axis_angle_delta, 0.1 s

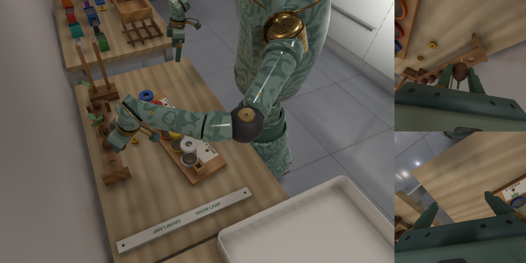R 403 -143 141, 14 2 -99, -8 100 1, 110. L 612 362 139, 36 -23 -91, 54 84 1, 35. Base. Camera 423 918 821, -7 -65 -76, -99 12 -1

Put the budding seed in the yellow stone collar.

right position: 0.0 0.0 0.0
left position: -5.1 -1.5 1.1; rotation: -0.07 0.01 -1.00 7.0; gripper: 3.2
